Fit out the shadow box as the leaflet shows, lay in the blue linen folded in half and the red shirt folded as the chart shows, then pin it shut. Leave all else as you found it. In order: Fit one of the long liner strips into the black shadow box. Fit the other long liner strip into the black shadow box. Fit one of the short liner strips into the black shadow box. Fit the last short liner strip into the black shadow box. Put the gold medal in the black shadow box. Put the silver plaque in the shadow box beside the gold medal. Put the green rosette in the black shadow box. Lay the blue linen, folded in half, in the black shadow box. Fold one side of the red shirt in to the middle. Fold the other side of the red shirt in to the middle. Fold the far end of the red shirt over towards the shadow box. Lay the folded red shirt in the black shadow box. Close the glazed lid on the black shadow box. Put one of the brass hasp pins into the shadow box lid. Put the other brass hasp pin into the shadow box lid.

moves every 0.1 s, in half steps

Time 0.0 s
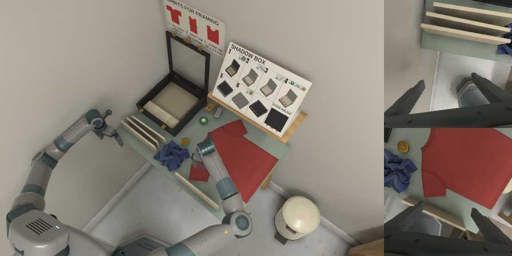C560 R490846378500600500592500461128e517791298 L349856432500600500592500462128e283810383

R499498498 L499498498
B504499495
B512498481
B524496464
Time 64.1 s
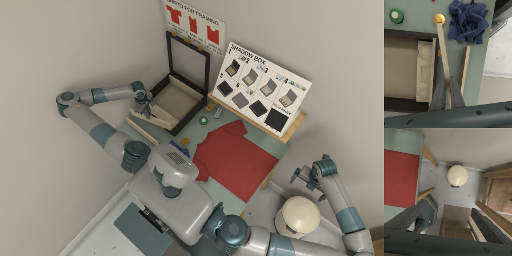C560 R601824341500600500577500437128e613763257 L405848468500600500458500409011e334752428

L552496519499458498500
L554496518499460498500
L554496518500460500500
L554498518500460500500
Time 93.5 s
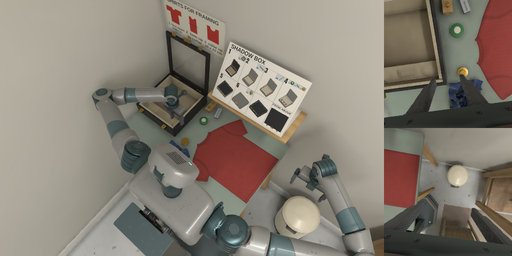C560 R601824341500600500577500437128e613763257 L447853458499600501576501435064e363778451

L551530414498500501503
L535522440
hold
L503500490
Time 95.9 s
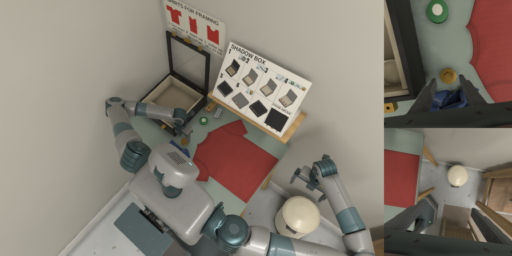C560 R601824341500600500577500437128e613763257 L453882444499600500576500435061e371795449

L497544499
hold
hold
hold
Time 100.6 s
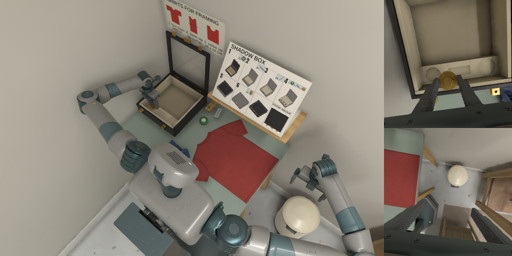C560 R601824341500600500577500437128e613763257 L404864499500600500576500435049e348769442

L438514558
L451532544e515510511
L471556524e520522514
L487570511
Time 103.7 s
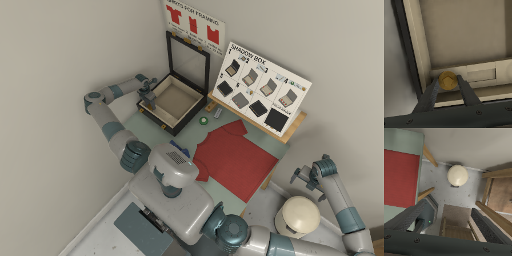C560 R601824341500600500577500437128e613763257 L397880507500600500576500435049e352775444

L499502498
L499502498
L499504498
L501504497
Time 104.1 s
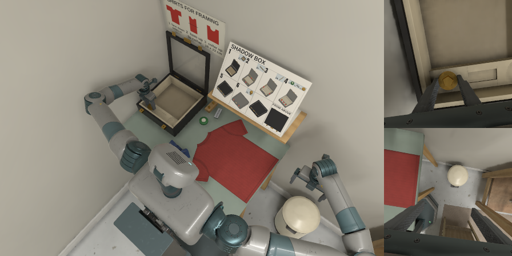C560 R601824341500600500577500437128e613763257 L397880507500600500576500435049e353776444

L499496498
hold
hold
hold
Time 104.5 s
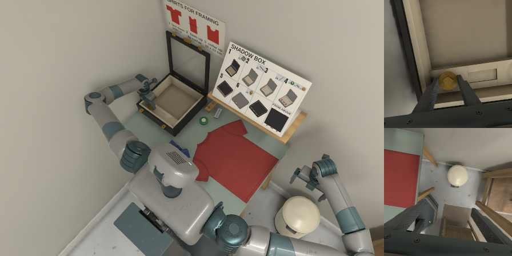C560 R601824341500600500577500437128e613763257 L397880508500600500576500435049e353776444

hold
hold
L500498496
L500498496498500501500
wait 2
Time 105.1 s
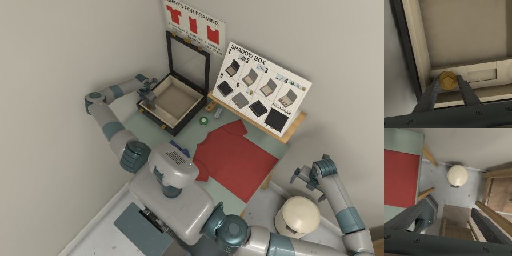C560 R601824341500600500577500437128e613763257 L397880507500600499576500435049e353776444

hold
L499498498500500500510
L499498498500500500507
hold
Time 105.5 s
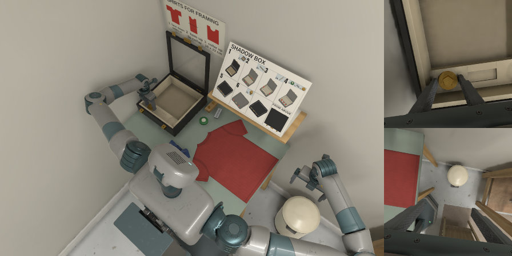C560 R601824341500600500577500437128e613763257 L397880507500600499576500435056e353776444

hold
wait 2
L499482498502500499492
L499470496502500499460
L497468497
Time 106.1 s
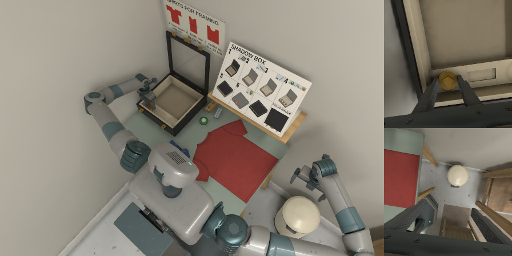C560 R601824341500600500577500437128e613763257 L397879507500600500576500435049e352775444

hold
L499488498
hold
hold
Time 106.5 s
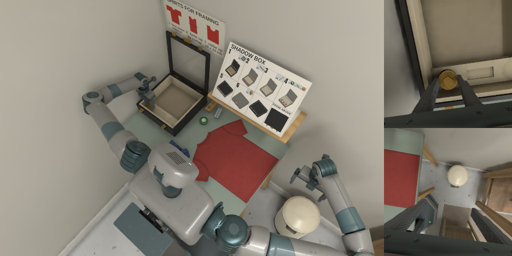C560 R601824341500600500577500437128e613763257 L396876507500600500576500435049e351774444

hold
hold
L501498497
L501500497
L499502498
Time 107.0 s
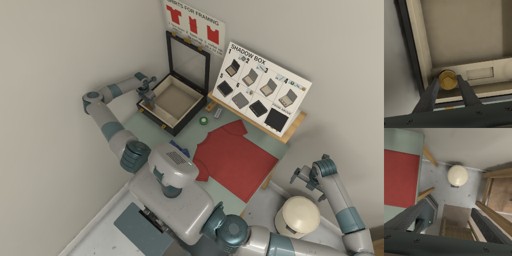C560 R601824341500600500577500437128e613763257 L397877507500600500576500435049e351774444

L499504498
L499504498
hold
L499502496
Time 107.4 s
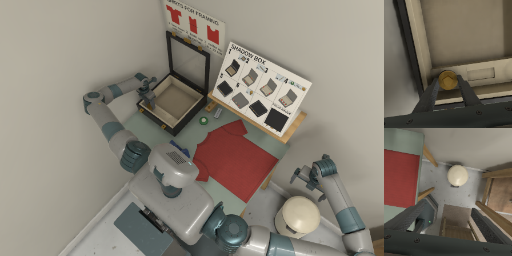C560 R601824341500600500577500437128e613763257 L397878507500600500576500435049e352775444

L499502496
L499504498
L499504498
L499504498
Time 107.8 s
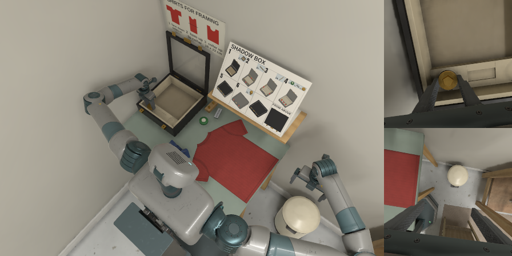C560 R601824341500600500577500437128e613763257 L397879507500600500576500435049e352775444

L499502498
L501502497
L501502497
L501504497
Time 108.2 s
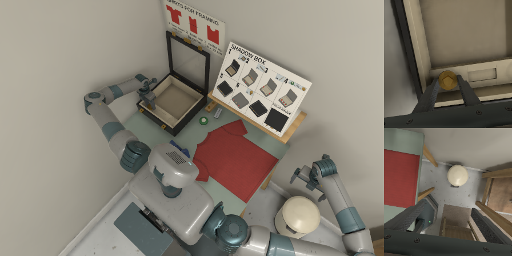C560 R601824341500600500577500437128e613763257 L397880507500600500576500435049e352776444

L499504498
L499504498
L499504498
hold
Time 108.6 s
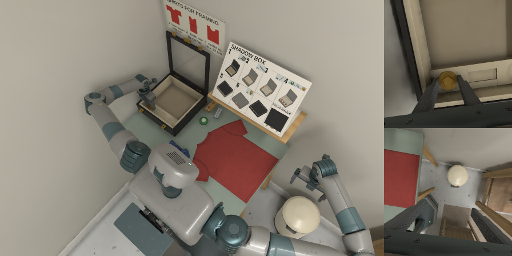C560 R601824341500600500577500437128e613763257 L397880507500600500576500435049e353776444

hold
hold
L499504496500502500510
L499504496500502500507
L500504496
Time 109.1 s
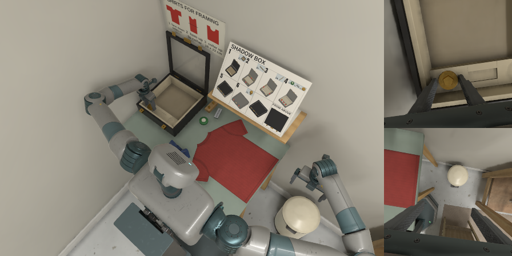C560 R601824341500600500577500437128e613763257 L397880507500600500576500435057e353776444

hold
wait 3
L501488497
L501476497
L499472498
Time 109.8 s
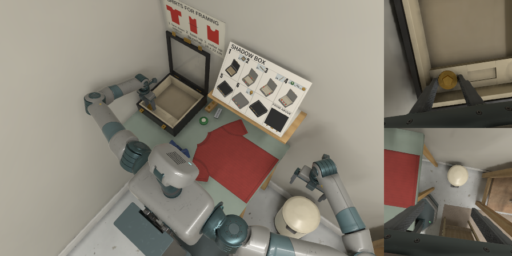C560 R601824341500600500577500437128e613763257 L397879507500600500576500435056e352775444

hold
hold
hold
L501498497500498500462
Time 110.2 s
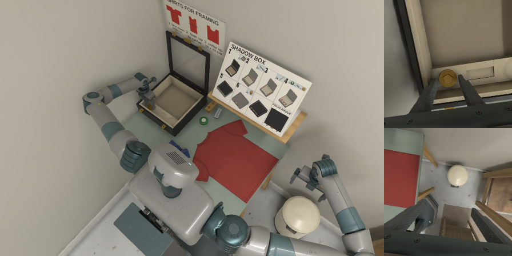C560 R601824341500600500577500437128e613763257 L397877507500600500576500435056e351774444

hold
hold
hold
L499498498
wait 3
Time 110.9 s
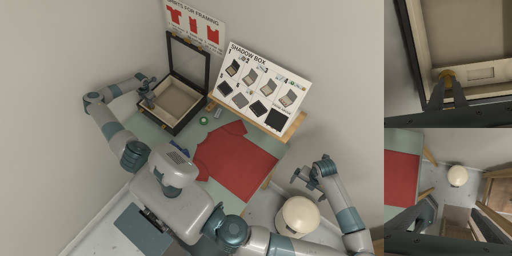C560 R601824341500600500577500437128e613763257 L397877507500600500576500435018e352774444

hold
L499500498
L499502498
L499504498
L499506498
L499506498
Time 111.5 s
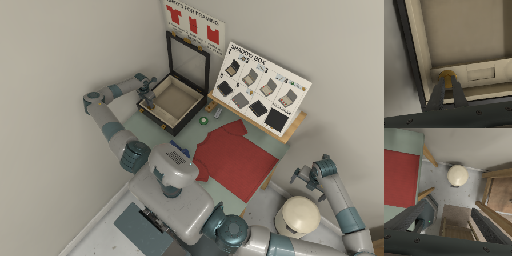C560 R601824341500600500577500437128e613763257 L397878507500600500576500435018e352775444

L499504498
L499506498
L499508498
L500510500
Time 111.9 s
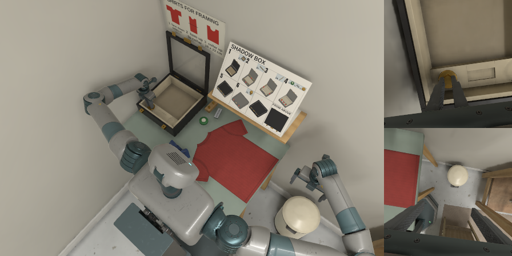C560 R601824341500600500577500437128e613763257 L397878507500600500576500435018e352775444

L500512500
L500516500
L500518500
L500520500
